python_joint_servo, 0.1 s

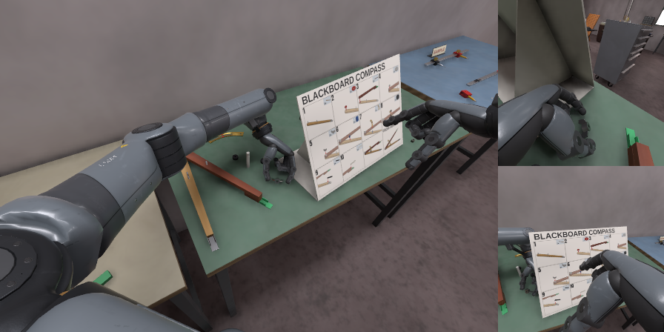R joints -48 137 48 112 138 -23 22, 564 -153 244, -12 49 -87, 97 25 1, 70, tips 17 -13 122, 29 105 124, 6 44 75, -13 40 67. L joints 63 29 -56 44 117 -87 -38, 573 90 14, -66 -13 -74, -31 95 11, 28, tips 17 -15 123, 26 -77 126, 6 -44 75, -13 -40 66. Torso joints 618. Base. Head 19 49. Camera 124 26 570, 62 22 -75, 33 -94 0
right.servo_j([-0.833, 2.395, 0.846, 1.948, 2.403, -0.401, 0.378])
right.gripper.move(0.070)
right.move_thumb(0.017, -0.013, 0.122)
right.move_index(0.029, 0.105, 0.124)
right.move_middle(0.006, 0.044, 0.075)
right.move_ring(-0.013, 0.040, 0.067)
left.servo_j([1.094, 0.502, -0.984, 0.766, 2.045, -1.511, -0.659])
left.gripper.move(0.028)
left.move_thumb(0.017, -0.015, 0.123)
left.move_index(0.026, -0.077, 0.126)
left.move_middle(0.006, -0.044, 0.075)
left.move_ring(-0.013, -0.040, 0.066)
torso.move(0.618)
base.move(0.000, 0.000, 0.000)
head.move(0.340, 0.847)

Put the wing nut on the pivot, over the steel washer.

right.move_ring(-0.013, 0.040, 0.066)
left.servo_j([1.095, 0.494, -0.984, 0.753, 2.042, -1.513, -0.667])
left.move_index(0.026, -0.077, 0.125)
left.move_middle(0.006, -0.044, 0.074)
